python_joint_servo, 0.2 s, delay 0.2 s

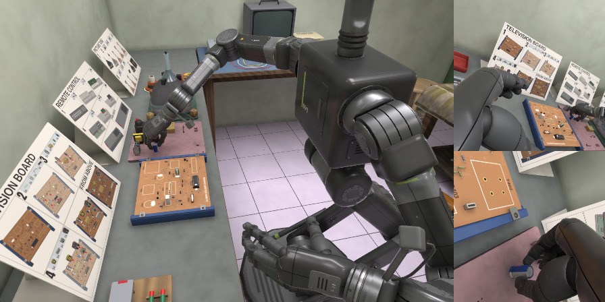R joints 88 55 -110 97 42 -39 34, 559 -295 30, 17 -29 -94, 87 50 0, 7, tips 15 30 124, 16 61 126, 7 43 74, -10 41 66, -22 39 59. L joints -22 37 61 122 121 -78 29, 277 351 281, 9 -96 -27, -99 -8 -7, 96, tips 15 12 123, 21 -106 124, 4 -106 125, -13 -107 122, -28 -104 102. Torso joints 265. Base. Camera 414 658 685, -11 -79 -60, -99 15 -1
right.servo_j([1.536, 0.954, -1.924, 1.689, 0.737, -0.673, 0.594])
right.gripper.move(0.007)
right.move_thumb(0.015, 0.030, 0.124)
right.move_index(0.016, 0.061, 0.126)
right.move_middle(0.007, 0.043, 0.074)
right.move_ring(-0.010, 0.041, 0.066)
right.move_little(-0.022, 0.039, 0.059)
left.servo_j([-0.386, 0.640, 1.060, 2.131, 2.120, -1.365, 0.498])
left.gripper.move(0.096)
left.move_thumb(0.015, 0.012, 0.123)
left.move_index(0.021, -0.106, 0.124)
left.move_middle(0.004, -0.106, 0.125)
left.move_ring(-0.013, -0.107, 0.122)
left.move_little(-0.028, -0.104, 0.102)
torso.move(0.265)
base.move(0.000, 0.000, 0.000)

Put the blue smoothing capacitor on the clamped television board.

right.servo_j([1.539, 0.955, -1.924, 1.691, 0.740, -0.676, 0.592])
right.gripper.move(0.000)
right.move_thumb(0.015, 0.033, 0.124)
right.move_index(0.016, 0.056, 0.125)
right.move_middle(0.007, 0.043, 0.072)
right.move_ring(-0.010, 0.041, 0.064)
right.move_little(-0.021, 0.039, 0.058)
